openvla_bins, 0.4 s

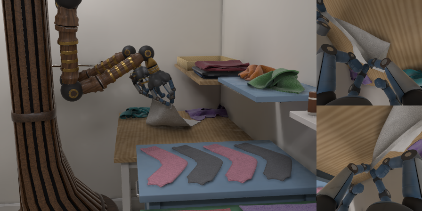R 56 -18 1888, 42 87 25, 83 -48 28, 3, tips 0 -9 178, 34 0 132, 2 14 180, -34 0 133. L -36 -61 2094, 47 88 7, -84 47 -27, 2, tips 0 8 177, 34 0 132, -1 -14 180, -34 0 132. Camera 1282, -1 -98 -20

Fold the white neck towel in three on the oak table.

108 104 114 160 158 131 1 128 128 128 128 128 128 128 128 128 128 128 128 145 101 126 148 164 129 0 128 128 128 128 128 128 128 128 128 128 128 128
